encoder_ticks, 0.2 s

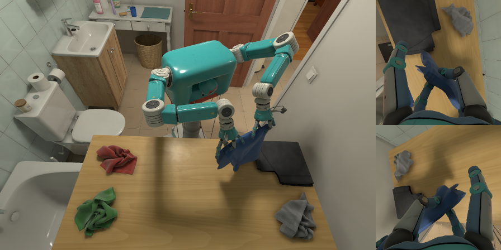R joints 99 50 -71 96 79 -83 -114, 560 -135 1129, 50 3 -87, -86 -5 -50, 2, tips 0 2 119, 75 0 122, 0 18 119, -77 0 122. L joints 128 39 -108 92 -80 62 81, 546 78 1130, 50 3 -87, 86 9 50, 3, tips 0 8 121, 76 0 122, 0 -7 117, -76 0 122. Torso joints 450. Base. Camera 796 -515 1881, -49 29 -82, 46 89 4
3171,2614,1245,3144,2945,1099,747,2,0,2,119,75,0,122,0,18,119,-77,0,122,3506,2497,816,3100,1140,2750,2968,3,0,8,121,76,0,122,0,-7,117,-76,0,122,450,0,0,2048

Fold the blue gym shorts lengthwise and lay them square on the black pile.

3172,2617,1246,3151,2946,1096,749,0,0,25,97,76,0,121,0,-17,92,-78,0,121,3510,2499,816,3106,1139,2752,2974,0,0,-18,98,75,0,122,0,23,90,-76,0,122,450,44,0,2048
